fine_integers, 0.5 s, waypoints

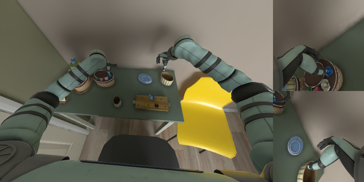R 583 -114 171, 0 0 -100, 90 43 0, 60, tips 13 3 105, 18 75 105, 3 76 105. L 585 235 100, -1 0 -100, -97 -24 1, 33, tips 13 -16 105, 20 -61 105, 5 -62 105. Base. Head 4 51. Camera 128 6 569, 54 4 -84, 7 -100 -1
58330,-11399,17128,16811,26480,-6,6023,1323,253,10463,1752,7515,10509,347,7558,10505,58522,23546,10022,24712,-19325,-45,3285,1337,-1594,10505,2018,-6113,10510,507,-6166,10511,0,0,0,691,8818

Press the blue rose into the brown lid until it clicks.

58121,-11478,17254,16807,26470,17,6062,1385,254,10463,1749,7532,10508,350,7535,10507,58384,23592,9006,24762,-19374,23,3133,1337,-1794,10505,2013,-6138,10505,503,-6173,10507,-5,-3,-5,692,8812
